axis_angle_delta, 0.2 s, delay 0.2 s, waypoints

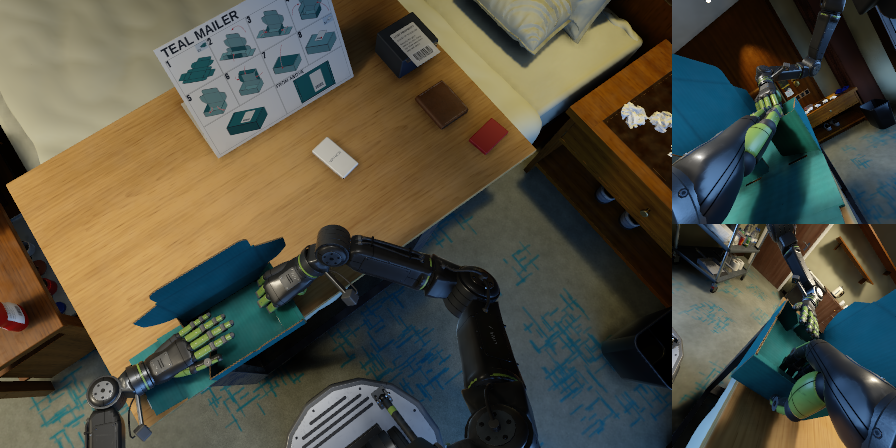R 470 -76 36, 7 15 -99, 4 99 15, 35, tips 15 23 124, 21 73 126, 4 72 125, -12 69 122, -27 71 109. L 467 117 3, -12 -62 -78, -2 79 -62, 29, tips 50 -105 75, 27 -143 97, 5 -154 102, -18 -145 98, -39 -122 87. Base. Camera 264 -67 1125, 25 -18 -95, -58 -81 1

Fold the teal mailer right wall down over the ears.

right position: 0.1 -0.1 -0.7; rotation: -0.99 0.11 0.00 4.1; gripper: 1.3; thumb: 0.0 0.9 -0.1; index: 0.0 -0.6 -0.1; middle: 0.0 -0.4 0.0; ring: 0.0 -0.2 0.0; little: 0.0 -0.3 0.0
left position: 0.0 0.0 -0.7; rotation: 0.11 0.99 0.02 1.4; gripper: 3.0; thumb: 0.1 0.0 0.0; index: 0.0 0.0 0.0; middle: 0.0 0.0 0.0; ring: 0.0 0.0 0.0; little: -0.1 0.1 0.1
base: 0.0 0.1 0.0
